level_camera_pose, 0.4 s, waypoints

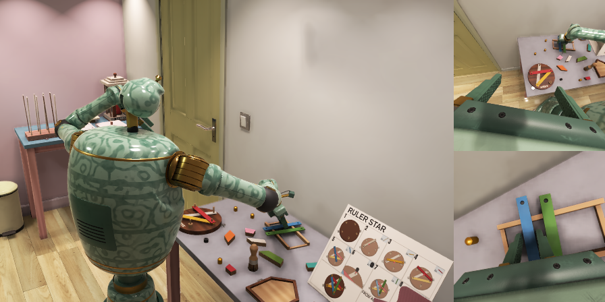R 273 940 1638, 40 90 14, 33 0 -94, 29. L -324 535 1747, 64 75 19, 22 6 -97, 110. Base. Camera 970, 1 34 94, 100 -2 0
R568735660540590514533500406029 L419634687564575519522506403110 B500500500

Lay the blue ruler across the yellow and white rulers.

R567733659540590514533500406000
